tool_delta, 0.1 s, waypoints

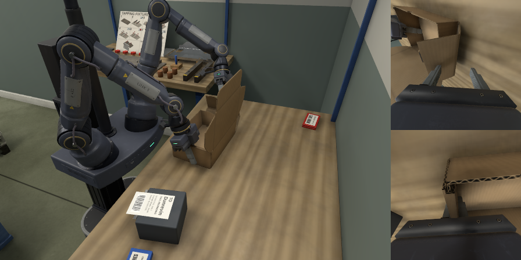R -21 613 694, 31 94 -16, 47 0 88, 9. L 115 533 978, 8 73 -68, 37 61 70, 70. Base. Camera 1471, -2 57 82, 100 3 0

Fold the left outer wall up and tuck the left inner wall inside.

R500501504500497500491 L507458532495501502500 B500500500
